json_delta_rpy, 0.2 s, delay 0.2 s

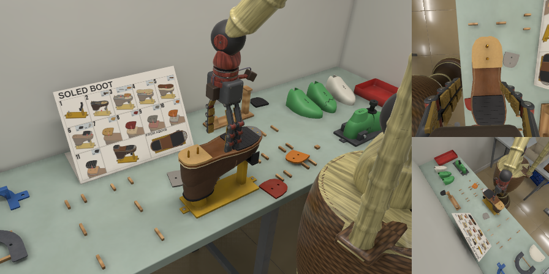R 421 190 243, 1 2 -100, 100 -4 0, 89. Base. Camera -251 759 835, 66 -50 -56, -60 -80 2

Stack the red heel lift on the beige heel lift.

{"arm": {"position": {"x": -18.9, "y": -52.6, "z": -0.4}, "rotation": {"roll": 0.2, "pitch": 0.3, "yaw": 1.4}, "grip": 0.72}}
